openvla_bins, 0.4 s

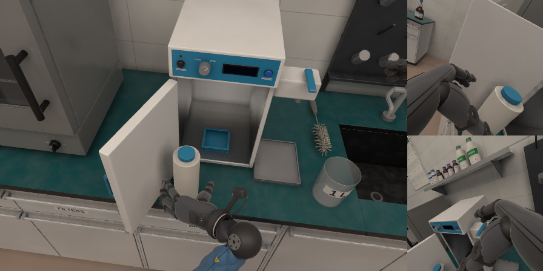R 375 -84 557, -90 21 38, 2 -86 51, 96, tips 17 -13 122, 29 106 123, 6 107 125, -18 107 121. L -39 132 768, -9 -35 93, 100 -2 9, 96, tips 17 13 122, 29 -106 123, 6 -107 125, -18 -107 121. Camera 863, 4 -67 -74

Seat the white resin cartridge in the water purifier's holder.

128 128 128 128 128 128 255 128 128 128 128 128 128 128 128 128 128 128 128 128 130 130 128 127 126 255 128 127 128 128 129 128 128 129 128 128 129 128
